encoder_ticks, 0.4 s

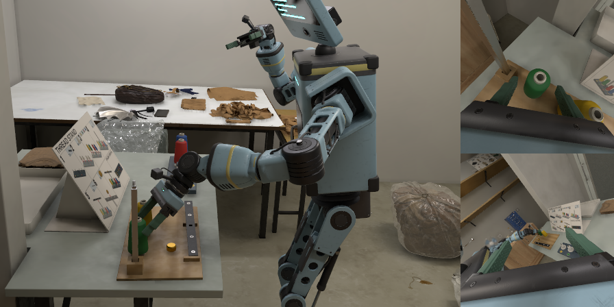R joints 34 59 31 125 -58 73 14, 325 -306 510, 48 87 -13, 77 -49 -41, 110. L joints 63 71 -70 96 -144 55 70, 536 524 97, 61 31 -72, 46 -89 0, 76. Torso joints 512. Base. Camera 268 1682 724, 3 -94 -33, -100 -5 5
2436,2719,2399,3470,1385,2879,2202,110,2765,2854,1251,3142,405,2671,2841,76,512,0,0,2048

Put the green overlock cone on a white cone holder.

2435,2719,2401,3470,1385,2879,2202,110,2758,2812,1249,3060,400,2630,2819,76,512,0,0,2048
